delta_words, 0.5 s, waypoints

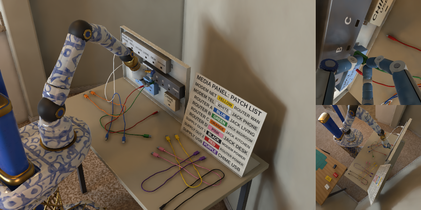R -52 1061 1608, 40 86 31, -74 50 -45, 6, tips 0 -20 145, 7 1 142, -7 2 142. Base. Camera 2030, 0 60 80, 100 0 0

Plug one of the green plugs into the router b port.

R right 9 away 5 tipnear 1 tipleft 1 close 3t500500500i489498494m511498494 B500500500
